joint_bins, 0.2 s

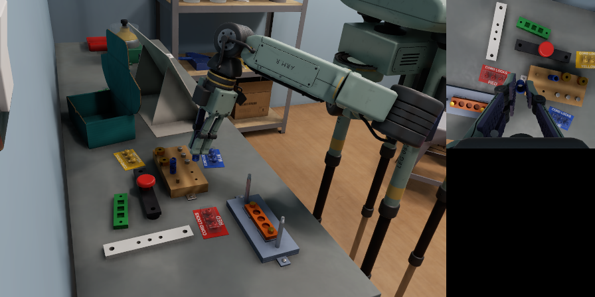R joints -70 105 70 120 82 90 113, 678 51 168, 30 3 -95, 23 -97 4, 16. Torso joints 568. Base. Camera 920 764 611, -34 -79 -51, -93 35 7

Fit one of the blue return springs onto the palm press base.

104 127 117 134 121 135 129 19 128 128 128 128
